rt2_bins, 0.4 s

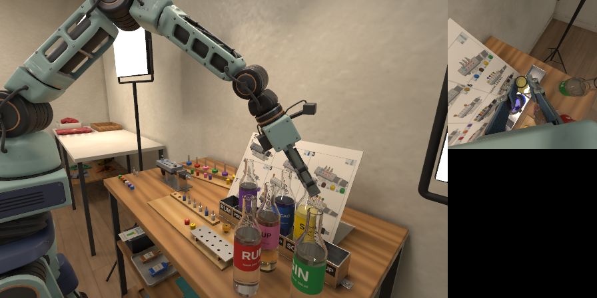R 545 -484 212, 39 -36 -85, -68 -73 -1, 26. Base. Camera 63 -734 422, 63 74 -24, 77 -64 1

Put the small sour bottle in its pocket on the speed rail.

0 129 128 127 127 127 128 163 128 128 128
